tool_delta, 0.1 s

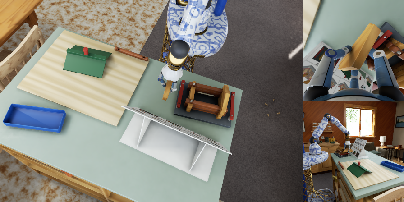R 144 911 622, -5 100 1, 98 5 -17, 25, tips 0 -14 148, 16 18 149, -18 15 149. Base. Camera 1022, 6 86 50, 100 -7 0

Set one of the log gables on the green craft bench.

R499456527501499498485t500523487i495486496m508485495
